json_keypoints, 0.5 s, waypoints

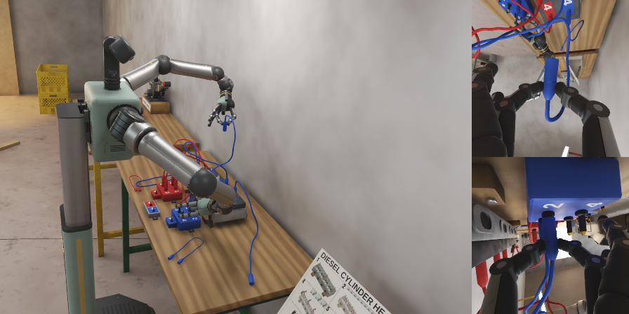R 391 -109 94, -26 85 -46, -96 -27 3, 10, tips 0 -13 143, 23 77 145, 0 14 146, -23 83 143. L 603 81 434, -28 -73 -63, 93 -36 0, 11, tips 0 14 144, 23 -77 145, 0 -15 146, -23 -77 145. Base. Camera -190 -1623 1026, 42 82 -38, 90 -42 9
{"right": {"points": [421.8, -211.6, 148.8, 405.3, -105.3, 93.5, 376.8, -113.4, 94.5], "thumb": [0.0, -13.3, 142.9], "index": [23.0, 77.5, 145.1], "middle": [0.0, 14.0, 145.5], "ring": [-23.0, 83.4, 143.4]}, "left": {"points": [636.4, 168.4, 509.0, 617.1, 75.6, 433.7, 588.1, 87.0, 433.6], "thumb": [0.0, 13.8, 144.4], "index": [23.0, -77.5, 145.0], "middle": [0.0, -15.0, 146.0], "ring": [-23.0, -77.2, 145.3]}, "base": [0.0, 0.0, 0.000]}

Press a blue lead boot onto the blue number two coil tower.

{"right": {"points": [421.1, -211.5, 136.1, 400.1, -106.8, 80.6, 380.7, -112.2, 81.3], "thumb": [0.0, 22.9, 116.7], "index": [23.0, 77.9, 145.1], "middle": [0.0, -39.7, 97.4], "ring": [-23.0, 88.3, 139.8]}, "left": {"points": [636.9, 168.4, 508.8, 612.4, 77.6, 433.6, 593.7, 84.9, 433.6], "thumb": [0.0, -4.8, 135.9], "index": [23.0, -77.6, 144.9], "middle": [0.0, 15.5, 129.3], "ring": [-23.0, -76.8, 146.0]}, "base": [0.0, -0.1, 0.000]}
